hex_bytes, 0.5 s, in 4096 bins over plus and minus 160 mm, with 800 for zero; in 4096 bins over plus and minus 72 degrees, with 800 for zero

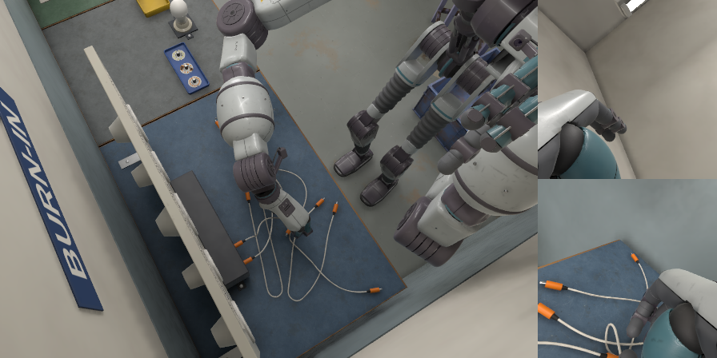R 82 1158 304, 0 100 0, 72 0 -69, 7, tips 24 39 133, 26 78 135, 8 54 93. L 204 375 179, -79 27 -55, 22 96 15, 119, tips 21 14 152, 30 -130 154, 6 -130 154. Base. Camera 2021, 2 94 35, 100 -2 0

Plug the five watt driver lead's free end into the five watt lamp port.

85A7F08A48017F87FDF04800800800800800800800800800800800800800800800000800800800800800800800800800800800800
